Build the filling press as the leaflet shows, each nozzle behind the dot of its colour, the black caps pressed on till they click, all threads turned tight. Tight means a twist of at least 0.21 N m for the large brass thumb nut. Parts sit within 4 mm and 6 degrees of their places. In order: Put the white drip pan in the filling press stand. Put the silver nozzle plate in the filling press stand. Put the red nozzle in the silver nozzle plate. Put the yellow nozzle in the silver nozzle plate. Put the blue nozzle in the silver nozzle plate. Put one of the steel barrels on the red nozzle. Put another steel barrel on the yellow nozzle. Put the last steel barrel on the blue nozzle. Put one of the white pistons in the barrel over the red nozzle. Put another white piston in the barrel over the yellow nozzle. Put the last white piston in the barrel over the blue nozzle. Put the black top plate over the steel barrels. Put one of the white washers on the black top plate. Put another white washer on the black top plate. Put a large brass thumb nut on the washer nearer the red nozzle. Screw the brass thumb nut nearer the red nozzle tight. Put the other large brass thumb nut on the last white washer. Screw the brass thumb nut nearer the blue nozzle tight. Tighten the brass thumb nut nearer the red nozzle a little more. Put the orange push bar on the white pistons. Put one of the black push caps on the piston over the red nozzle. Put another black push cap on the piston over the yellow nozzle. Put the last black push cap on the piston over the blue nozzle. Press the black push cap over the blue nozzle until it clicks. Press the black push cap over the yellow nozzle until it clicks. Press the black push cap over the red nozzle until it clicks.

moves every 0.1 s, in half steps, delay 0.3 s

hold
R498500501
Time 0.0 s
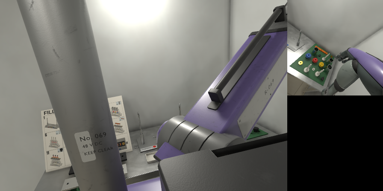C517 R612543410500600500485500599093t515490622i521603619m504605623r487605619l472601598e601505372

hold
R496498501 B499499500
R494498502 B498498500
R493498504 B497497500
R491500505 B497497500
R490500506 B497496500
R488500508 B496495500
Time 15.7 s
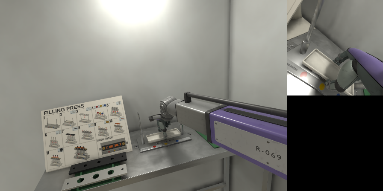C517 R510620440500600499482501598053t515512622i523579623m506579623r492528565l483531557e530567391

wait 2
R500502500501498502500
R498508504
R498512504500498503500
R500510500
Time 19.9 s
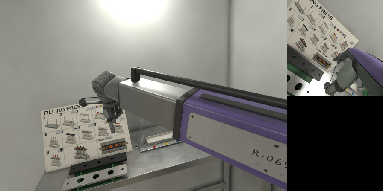C517 R452580399500600500481500598070t515505622i524589623m506591623r492531579l482532570e481534357

R442584455
R454594463
R466600474
R480596483
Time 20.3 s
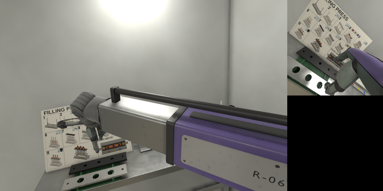C517 R438594388500600500481500598070t515505622i524589623m506591623r492531579l482532570e468546348

R491576489500500500500
R499554496
R502526499
hold
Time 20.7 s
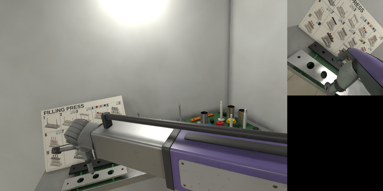C517 R432611385500600500481500598070t515505622i524589623m506591623r492531579l482532570e464559346

hold
hold
R501510502
R501524502
R503534500
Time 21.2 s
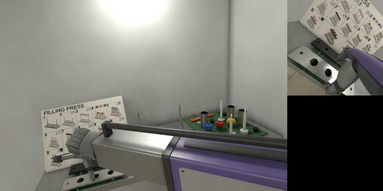C517 R432616384500600500481500598070t515505622i524589623m506591623r492531579l482532570e463565345

R502532499
R502524499
R502514499
hold
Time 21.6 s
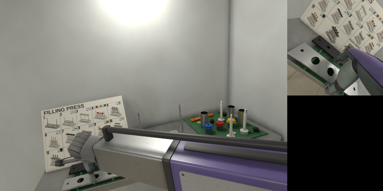C517 R432621384500600500481500598070t515505622i524589623m506591623r492531579l482532570e463568345

hold
hold
Rm500499500
Rt500504500i500497500m500495499
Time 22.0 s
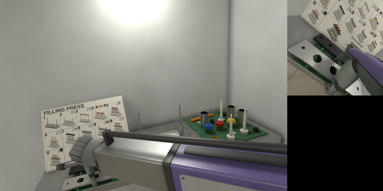C517 R432624384500600500481500598070t515505622i524589623m506590623r492531579l482532570e463571345

hold
Ri500496500m500495500
Rt499503500i500495500m500495500
Rt499503500i500494500m500495500
Ri500494500m500495500
Rt500503500i500495500m500495500
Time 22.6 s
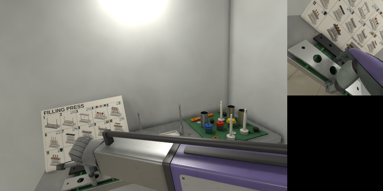C517 R432624384500600500481500598062t516508622i524586623m506585623r492531579l482532570e463571345

Rt500503500i500499500
Rt501500500i500499500m501500500
Rt501508499i500495500m500496499r500499497l500500499
Rt501517497i499490499m500491498r500499496l501499496
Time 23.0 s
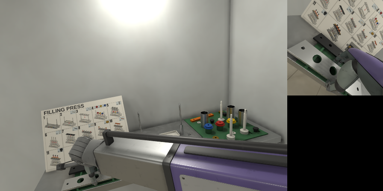C517 R432624384500600500481500598054t515511622i524580623m506580623r492531579l482532570e463571345

Rt501523496i499488499m499488498
Rt501521496i499488499r500499496l502499496
R503496500t501523495i499486499m500487497r500499496l501499496
R503480500m500487497r500499496
R503456500r500499496l501499496
R505424503r500499496l501500496
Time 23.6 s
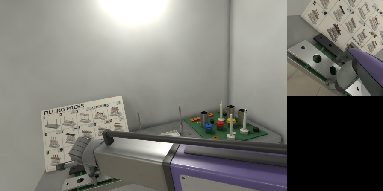C517 R432624384500600500481500598051t515514622i524579623m506579623r492530575l483531566e463571345

R515396508
R529384518r500499496l500500497
R541384528r500499496l500500498
R554394538
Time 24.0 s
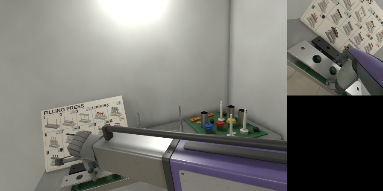C517 R432617385500600500481500598051t515513622i524579623m506579623r492529571l484530561e463566345

R568402547r500500496l500501499
R577416555
R584428560
R591438564
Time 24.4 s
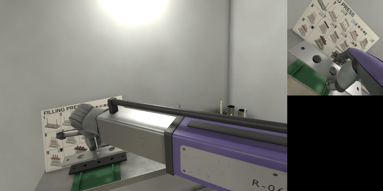C517 R441594391500600500481500598051t515513622i524579623m506579623r492528567l483530558e473544351

R593446567
R597454569
R597460569
R600464569
